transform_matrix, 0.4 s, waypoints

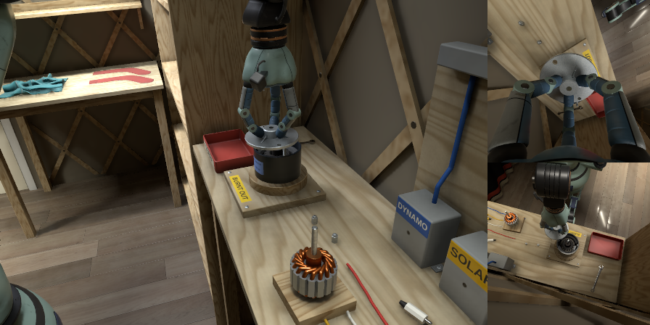R 486 86 174, 0 1 -100, -49 87 1, 26, tips 0 -20 146, 18 11 146, -19 11 146. Base. Camera 286 -496 442, 21 85 -48, 96 -27 -6
matrix: -0.870 -0.492 0.003 0.486 -0.492 0.870 0.010 0.086 -0.008 0.008 -1.000 0.174; gripper: 0.026; thumb: 0.000 -0.020 0.146; index: 0.018 0.011 0.146; middle: -0.019 0.011 0.146
base: 0.000 0.000 0.000

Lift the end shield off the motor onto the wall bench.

matrix: -0.871 -0.492 0.000 0.444 -0.492 0.871 0.007 0.007 -0.003 0.006 -1.000 0.075; gripper: 0.011; thumb: 0.000 -0.006 0.140; index: -0.001 0.000 0.136; middle: -0.001 0.001 0.136
